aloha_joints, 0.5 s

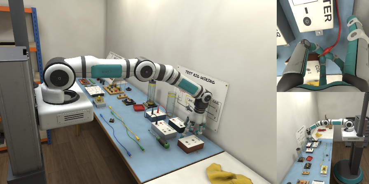R joints 10 82 37 4 64 51, 771 -109 34, -4 7 -100, 46 -88 -8, 8, tips 0 -11 132, 94 -30 143, 8 10 131, -7 10 131, -97 -32 142. Torso joints 784. Base. Camera -39 -802 665, 47 80 -36, 87 -48 7
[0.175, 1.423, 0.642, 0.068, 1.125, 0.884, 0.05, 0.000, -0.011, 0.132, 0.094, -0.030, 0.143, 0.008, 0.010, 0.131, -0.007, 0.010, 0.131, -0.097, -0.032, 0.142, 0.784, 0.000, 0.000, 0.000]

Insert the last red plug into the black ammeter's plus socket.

[0.175, 1.334, 0.728, 0.068, 1.131, 0.884, 0.00, 0.000, -0.003, 0.126, 0.090, -0.029, 0.145, 0.004, 0.005, 0.127, -0.003, 0.004, 0.127, -0.100, -0.032, 0.140, 0.784, 0.000, 0.000, 0.000]
